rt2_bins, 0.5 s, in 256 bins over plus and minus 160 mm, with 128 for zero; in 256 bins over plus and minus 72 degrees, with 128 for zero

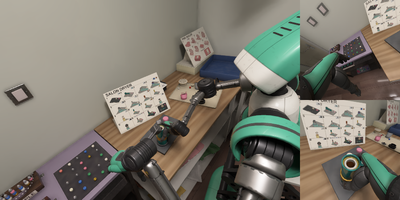R 513 99 82, 43 22 -87, 45 -89 0, 58, tips 14 8 124, 24 82 125, 6 82 125, -10 43 56, -22 42 51. L 445 430 277, 0 0 -100, -100 0 0, 96, tips 15 12 123, 21 -106 124, 4 -106 125, -13 -107 122, -28 -104 102. Base. Camera 164 602 799, 49 -64 -59, -84 -52 -15

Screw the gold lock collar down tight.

0 130 128 128 129 128 197 72 128 126 128 128 133 128 128 133 128 128 127 132 128 126 133 128 128 128 128 128 128 0 128 128 128 128 128 128 128 128 128 128 128 128 128 128 128 128 128 128
